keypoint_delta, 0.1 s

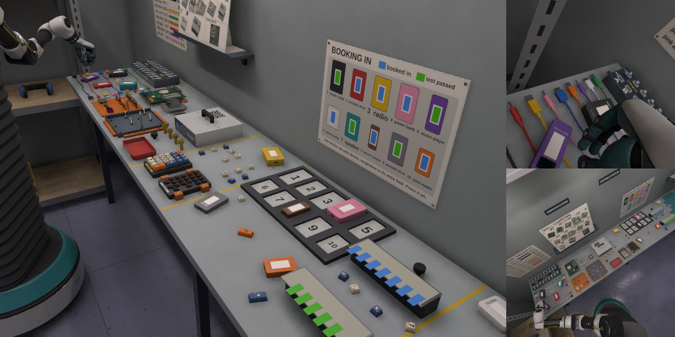R -809 542 2002, 0 100 1, 54 0 84, 5, tips 15 40 124, 24 57 126, 6 61 125, -10 40 66, -21 39 60. Base. Camera 634, 0 49 87, 100 -1 0

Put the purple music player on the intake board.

R500500500503501503498501495t500501500i500496500m500498500r500500500l500500500 B500500500
